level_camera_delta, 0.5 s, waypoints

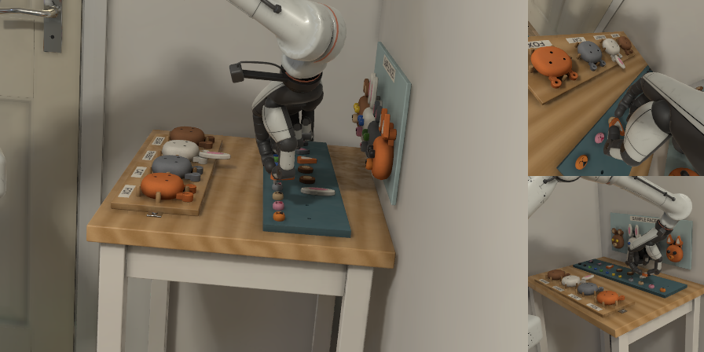R 54 412 1428, 11 99 1, -27 2 96, 10, tips 24 44 155, 25 87 157, 9 62 96, -14 59 85, -31 57 77. Base. Camera 460, 2 28 96, 100 -8 0

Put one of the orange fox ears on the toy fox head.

R386502484497506500490t501504499i501495498m500501497r500501498l501501499 B501499500
